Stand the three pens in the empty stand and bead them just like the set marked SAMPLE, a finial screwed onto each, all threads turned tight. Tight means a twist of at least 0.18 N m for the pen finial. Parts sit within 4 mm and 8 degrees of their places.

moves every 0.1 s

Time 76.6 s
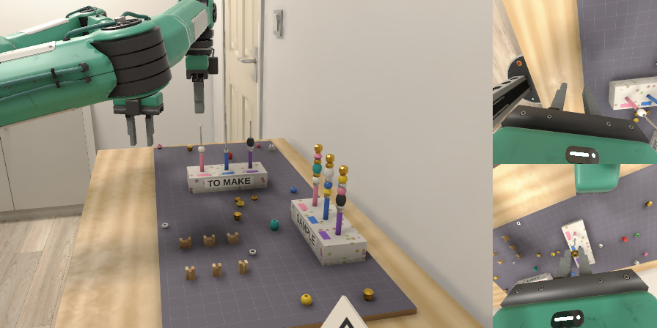C521 R472560501501600499496502600014e456518410 L434585513500600503600501491032e383517588

hold
hold
R499505498
R499512498
R500516498501500500500
R500517499
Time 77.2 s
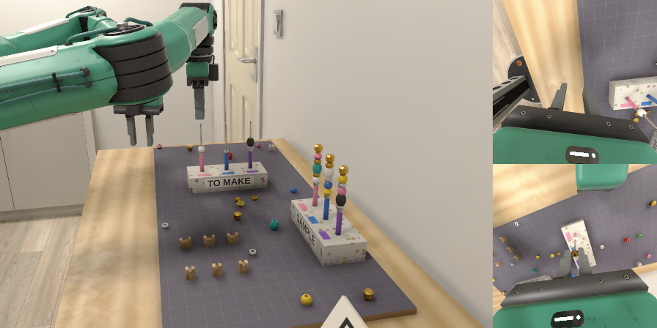C521 R472564500501600499496501600014e457520409 L434585513500600503600501491032e383517588

R499523499
R498528499
R499527499
R499522499
R499514499
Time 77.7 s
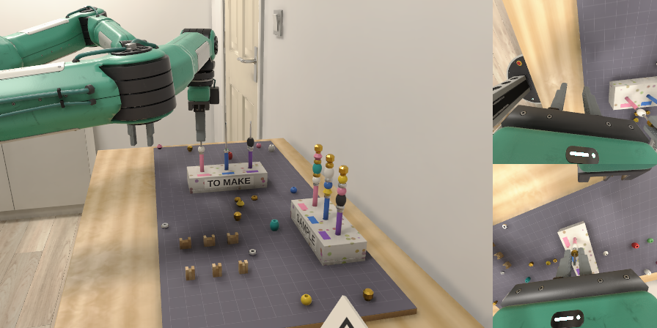C521 R472578500501600499496501600014e458527409 L434585513500600503600501491032e383517588

R499508498
R499504498
R499502499
hold
hold
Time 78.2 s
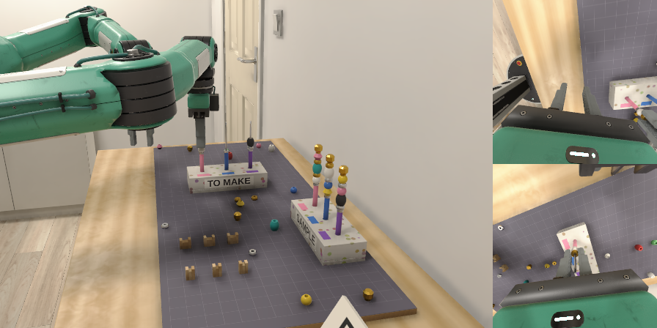C521 R472581500501600499496501600014e458529409 L434585513500600503600501491032e383517588

hold
R499499498500500500518
hold
R500499499
hold
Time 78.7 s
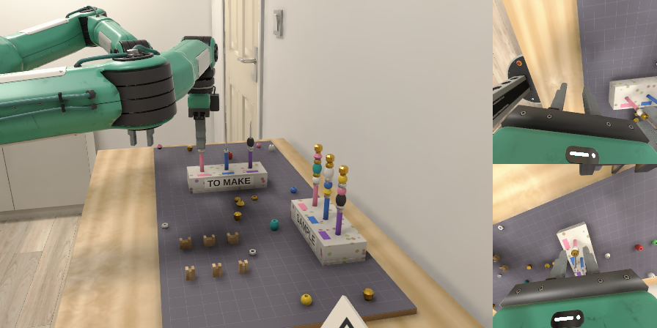C521 R473581500501600499496501600032e458529409 L434585513500600503600501491032e383517588

R499499499
hold
R503496499
R510490499
R517486492
R522486481
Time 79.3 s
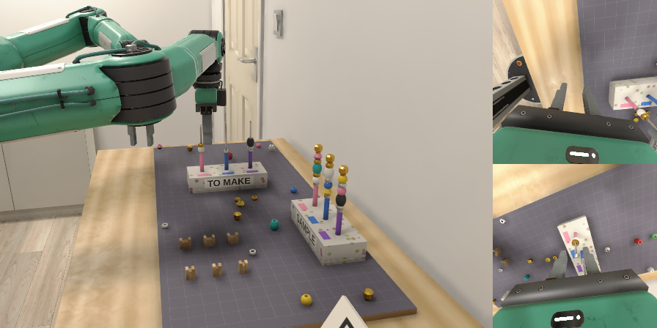C521 R478577498501600499495501600032e458527408 L434585513500600502600501491032e383517588

R520490468500499500500
R512496457500497500500
R500501451500494500500
R488503449500490500500
R480503451500487500500
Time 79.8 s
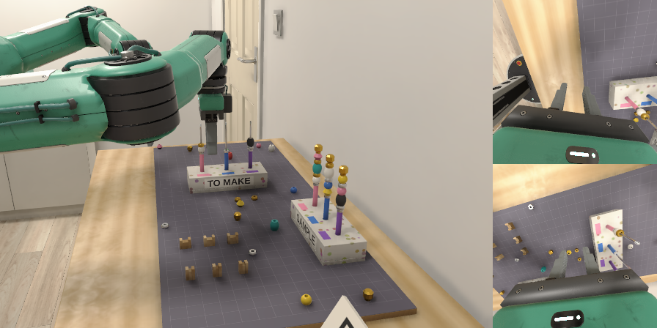C521 R479577475501600499484501599032e462527387 L434585513500600503600501491032e383517588

R475503453500486500500
R472504455500485500500 L499499499
R470504456499485501500
R469504455499486501500
R469503455500486501500e492501456
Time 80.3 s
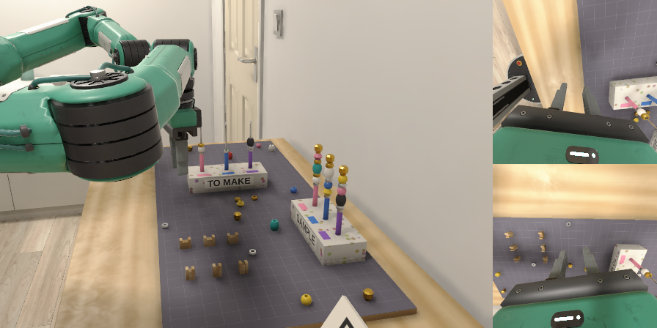C521 R464579451501600499459501591032e461529361 L434585513500600502600501491032e383517588

R469503456500486501500
R469504457499485500500
R473504463499487500500
R480502472500491501500
R488501483500495501500
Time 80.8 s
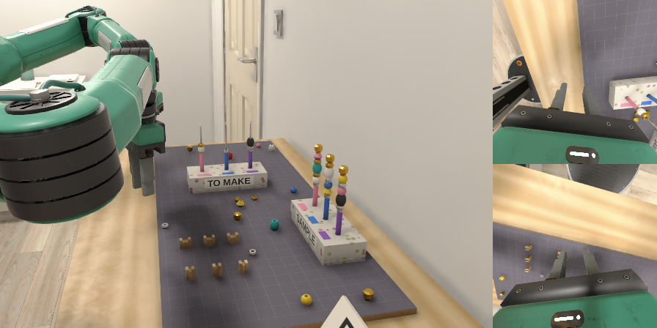C521 R452581433501600499441501581032e456530341 L433584512500600503600501491032e383517588

R494500493
hold
hold
hold
hold
L505501492
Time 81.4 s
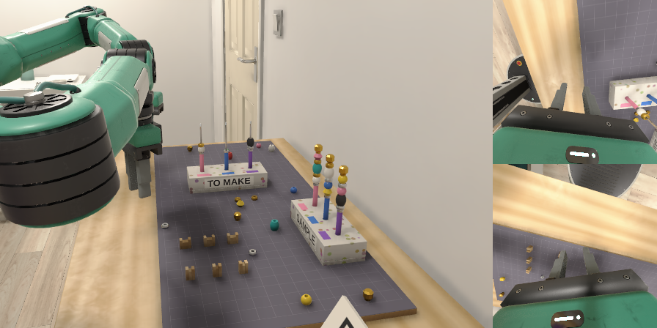C521 R451581432500600499440501580032e455530340 L434585512500600503600501491032e383517588

L512503484500499500500
L521505473
R500500499 L528507465500499500500
L533508461499499500500e544499467
L536508462499498499500e541500465
